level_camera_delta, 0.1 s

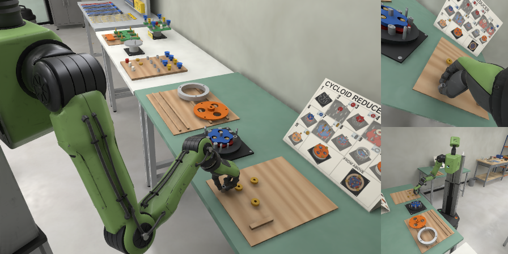R 125 698 676, 0 100 0, 95 0 31, 7, tips 15 36 124, 24 58 125, 6 58 125, -10 40 63. Base. Camera 1570, 1 56 83, 100 -2 0

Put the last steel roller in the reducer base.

R500489500500500500493t500510497i499494498m500495498r500500497 B500500500
